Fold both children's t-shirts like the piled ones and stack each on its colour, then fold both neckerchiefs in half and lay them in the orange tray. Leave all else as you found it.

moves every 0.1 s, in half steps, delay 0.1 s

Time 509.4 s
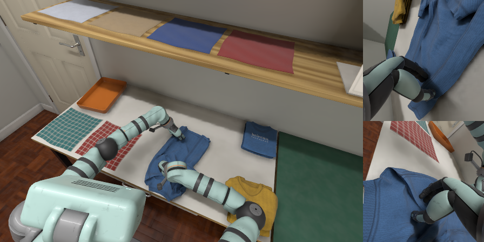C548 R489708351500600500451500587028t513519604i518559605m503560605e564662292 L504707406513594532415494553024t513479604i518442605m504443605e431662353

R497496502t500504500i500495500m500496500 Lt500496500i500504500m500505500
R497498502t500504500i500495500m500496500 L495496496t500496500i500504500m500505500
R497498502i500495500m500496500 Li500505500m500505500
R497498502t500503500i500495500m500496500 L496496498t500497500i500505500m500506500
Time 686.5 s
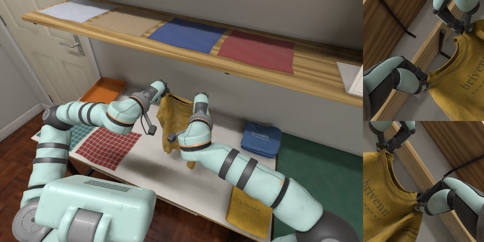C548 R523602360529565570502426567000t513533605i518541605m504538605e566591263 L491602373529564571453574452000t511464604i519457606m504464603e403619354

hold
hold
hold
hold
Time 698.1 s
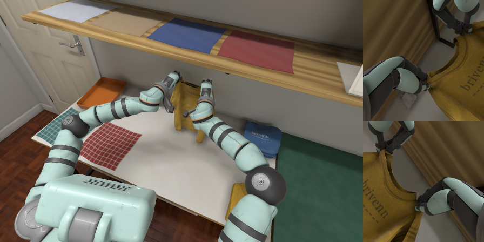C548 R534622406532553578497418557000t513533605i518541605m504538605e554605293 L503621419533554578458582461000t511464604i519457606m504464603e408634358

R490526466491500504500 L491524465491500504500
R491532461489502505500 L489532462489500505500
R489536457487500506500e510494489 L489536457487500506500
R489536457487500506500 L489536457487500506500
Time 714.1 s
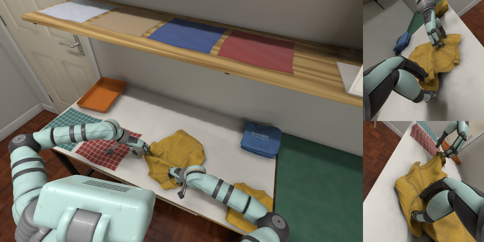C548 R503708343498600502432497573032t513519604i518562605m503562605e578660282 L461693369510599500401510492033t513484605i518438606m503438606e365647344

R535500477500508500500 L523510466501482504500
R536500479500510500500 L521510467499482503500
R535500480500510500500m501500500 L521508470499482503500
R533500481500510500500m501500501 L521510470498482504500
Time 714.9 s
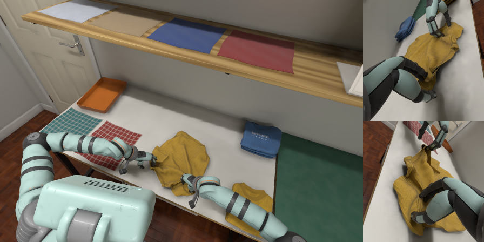C548 R517708335498600503444497583034t513516604i518562605m504563606e587657268 L470699356504600501407505465033t513484605i518438606m503438606e372650349

R533500481500510500500m499500499 L520508472498482504500
R533502481500512500500 L521510470499482503500
R532502484500512500500 L521510470499482503500
R531500485500510500500 L519508474499484503500
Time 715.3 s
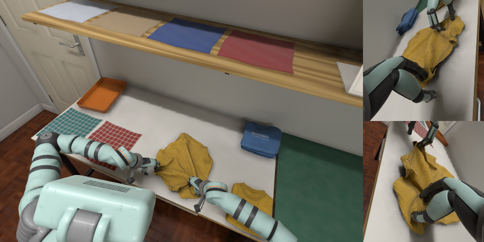C548 R525708332499600503452497588033t512517605i518562605m503563605e590655259 L476702349501600501413502450033t513484605i518438606m503438606e382655353

R520500490500506500500t500497500 L511504483499490503500
hold
R501502497
hold
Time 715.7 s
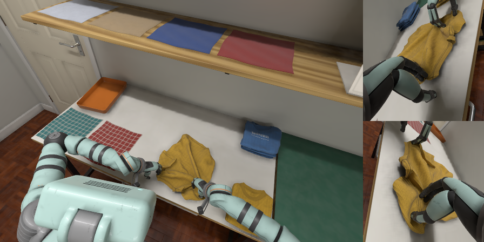C548 R528708330499600503454497589034t512516604i518562605m503563605e591654257 L477703347500600500416500446033t513484605i518438606m503438606e385656354

Li500496500m500502500
Li500483500m500507500
hold
Li500488500
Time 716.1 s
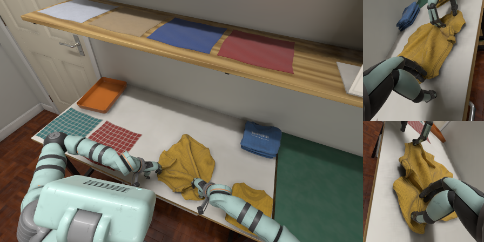C548 R528708330499600503454497589034t512516604i518562605m503563605e591654257 L477703347500600500415500447036t513484605i518428606m504442606e385656354

Rt501497500 Li500492500
Li500494500
Li500497499
Rt501497501
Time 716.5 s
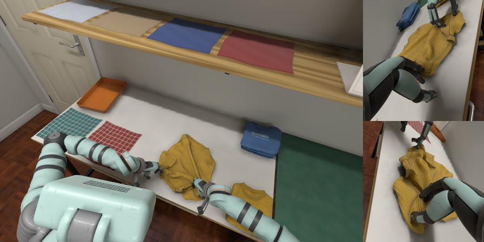C548 R528708330499600503454497589034t512516604i518562605m503562605e591654257 L477703347500600500415500447041t513484605i518416606m504445606e385656354

hold
hold
Ri499500500
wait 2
R502486496t501496500i500502500m500502500 L496484501500502500500i500503500m500493500
R502470496500502500500t501494500i500503500 L491470501500506500500i500508500
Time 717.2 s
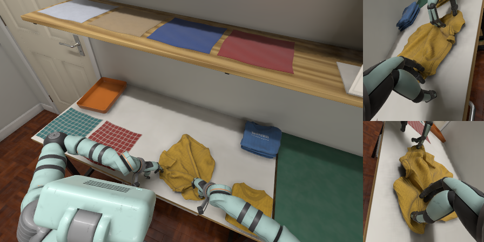C548 R528708330499600503454497589034t513516605i517562605m503562605e591654257 L477703347500600500415500447040t513484605i518416605m504445606e385656354

R501462497500504500500t500497500i501502500m500502500 L489464502500508500500i500513500
R501460497500504500500t499500500 L488464500500508500500i500512500
R502460496t499502500 L487466502500508500500i500512500
R501462497502504499500 L492470505500510500500t500495499i500501500m500503499
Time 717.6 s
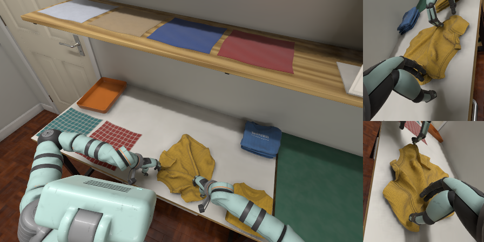C548 R528700330499600503456497590040t513512605i518565605m503565605e592648256 L475696348500600500412500452037t513484605i518431605m503438606e381649353

R492476495502514499500 L509482513500520500500t501484497i500505500m500507498
R482488495501522502500 L526494521500530500500t500501500i500504500m500499500
R481492496501524502500e494498523 L534500526500534500500
R481492496500526500500 L536500526500536500500e529508512
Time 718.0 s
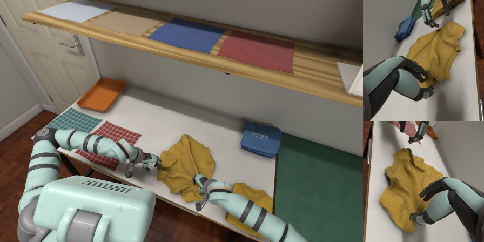C548 R526696329499600504467496594039t512514605i518565605m503565605e591646259 L478693352500600500405500468027t513478604i518436605m503441605e383649354

R480492494500526500500 L535498525500536500500
R481492493503524501500 L534498523502536499500
R480492494503524501500 L534500523502536499500
R480494494500526500500 L534500526502536499500
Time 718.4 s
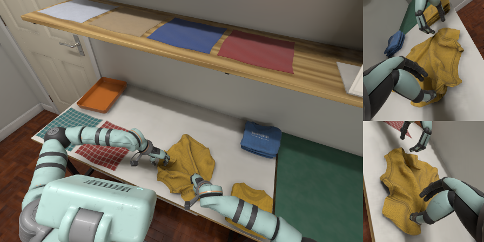C548 R523695329500600505484495599039t512514605i518565605m503565605e590646263 L485693357500600500400500492033t513483604i518437605m503438605e388650356

R481494496500526500500 L534500526502536499500
R481494496500526500500 L534500526500536500500
R480492494500524500500 L534500523500534500500
R481492493502522499500 L530500521502532499500
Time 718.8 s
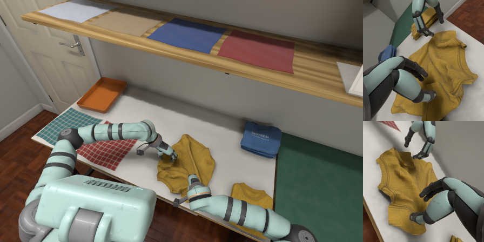C548 R519694328500600505504495600039t512514605i518565605m503565605e586646272 L493694363500600499402500520033t513484604i518437605m503438605e399654358

R488494496502514499500 L518498512502520499500
hold
hold
L499496498502500499500
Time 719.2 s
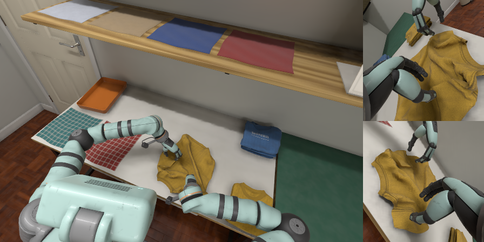C548 R516693328501600506515494599039t512514605i518565605m503565605e583645277 L497694367500600500406500535033t513484604i518437605m503438605e406656359

hold
R499498498
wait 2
R498498497
R498498497498502501500
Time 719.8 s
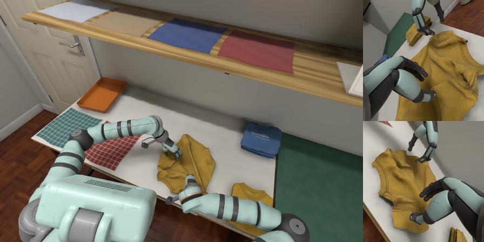C548 R516693328501600506515494599039t512514605i518565605m503565605e583645277 L497694367500600500406500535033t513484604i518437605m503438605e406656359

hold
R496496498500500500500
hold
R499498498
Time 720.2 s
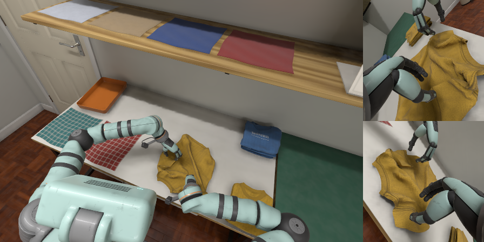C548 R516693327501600505515495599039t512514605i518565605m503565605e583645278 L497694367500600500406500535033t513484604i518437605m503438605e406656359

R501502494502492499500 L501502497500502500500
R504510488502480499500 L503510498500506500500
R507516486501472502500 L505514497500508500500
R507516486501468502500 L507514496500508500500
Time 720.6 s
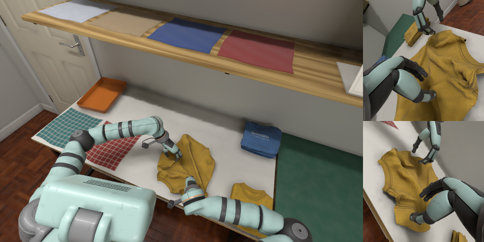C548 R517696326500600506502494600039t512514605i518565605m503565605e586648272 L498696367500600500408500539033t513484604i518437605m503438605e407657358

R506516484502468499500 L507514496500510500500
R506518484502468499500 L503516498500510500500
R506518484500468500500 L503516498500508500500
R505516485501470502500 L506514498500508500500
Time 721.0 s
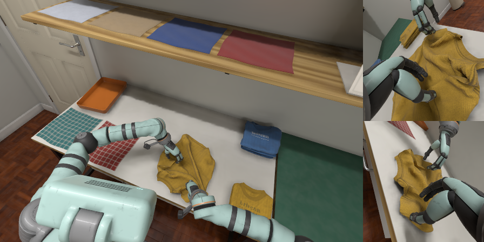C548 R518700323499600507480493598039t512514605i518565605m503565605e589650264 L499700366500600500410500544033t513484604i518437605m503438605e409660358

R504516488501476502500 L503514498502506499500
R503516493 L501514497
R498516497 L499512498500502500500
R497516499 L497514499
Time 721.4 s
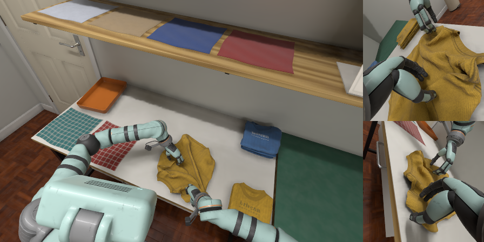C548 R519704321498600507467493594039t512514605i518565605m503565605e591652258 L500704366501600500412501548033t513484604i518437605m503438605e412663358

R497516499 L497514499
R499514498 L499512498
R499510498 L499508498
hold
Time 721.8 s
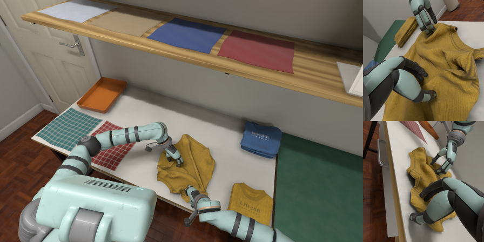C548 R519708321498600507467493594039t512514605i518565605m503565605e591655258 L500707366500600500412501548033t513484604i518437605m503438605e412664357

hold
L498498497
hold
L499498498
Rt500504500i500497500m500497501 Lt500497500i500503500m500503500
